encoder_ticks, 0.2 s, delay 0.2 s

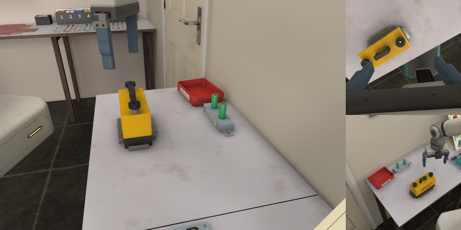R joints -25 3 124 0 53 27, 400 157 1047, 0 0 -100, -4 -100 0, 108. Torso joints 493. Base. Camera 605 -312 1182, -18 86 -49, 98 20 -1
1766,2077,3460,2048,2654,2356,108,493,0,0,2048

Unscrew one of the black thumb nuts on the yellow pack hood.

1766,2119,3472,2047,2604,2821,50,493,0,0,2048
